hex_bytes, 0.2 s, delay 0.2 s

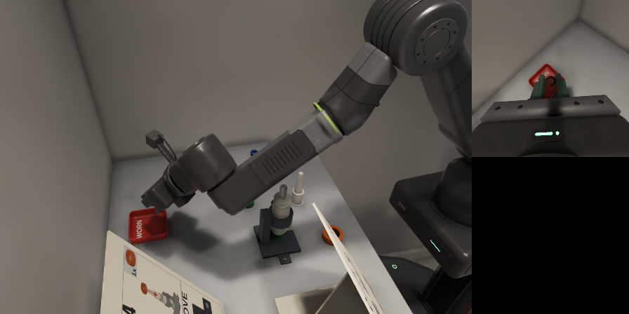R -180 553 520, -58 74 34, 50 -1 87, 21. Camera 652, 0 65 76, 100 0 0

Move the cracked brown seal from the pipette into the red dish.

7D17E0860800800800FFF
